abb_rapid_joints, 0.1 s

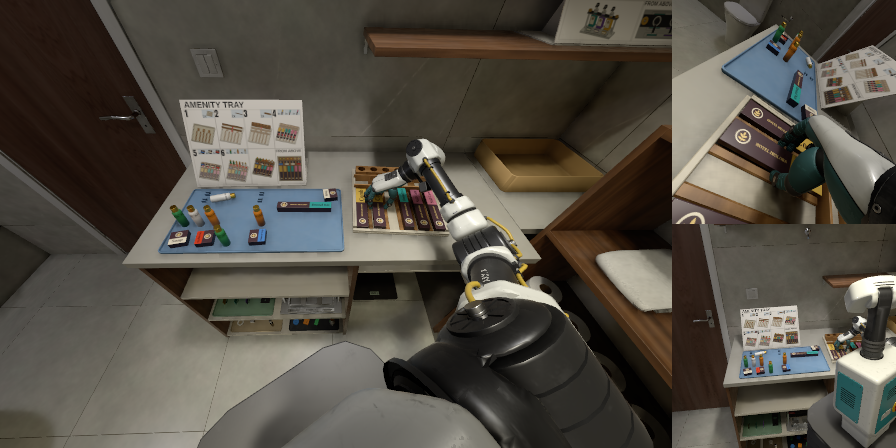R joints 27 52 76 84 -86 -62, 477 -478 32, 4 4 -100, 59 80 5, 37, tips 15 21 125, 22 72 128, 2 75 128, -10 40 66, -21 39 60. Torso joints 332. Base. Head -32 47. Camera 81 -47 579, 55 -36 -76, -52 -85 2
MoveAbsJ [26.6,52.3,76.3,83.9,-85.8,-61.5], vmax, fine, tool0;
g_MoveTo 36.8;
Set_thumb [15.0,21.5,124.6];
Set_index [22.0,71.7,127.5];
Set_middle [1.9,74.9,128.0];
Set_ring [-9.8,40.1,66.1];
Set_little [-21.3,39.0,59.9];
Set_torso [331.8];
Set_base [0.0,0.0,0.0];
Set_head [-31.6,46.7];

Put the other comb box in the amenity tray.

MoveAbsJ [26.5,52.3,76.0,83.9,-85.7,-61.8], vmax, fine, tool0;
g_MoveTo 34.1;
Set_thumb [15.0,22.0,124.6];
Set_index [22.0,70.2,127.5];
Set_middle [1.9,74.7,128.0];
Set_ring [-9.8,40.1,65.3];
Set_little [-21.0,39.1,60.0];
Set_base [0.0,0.2,0.0];
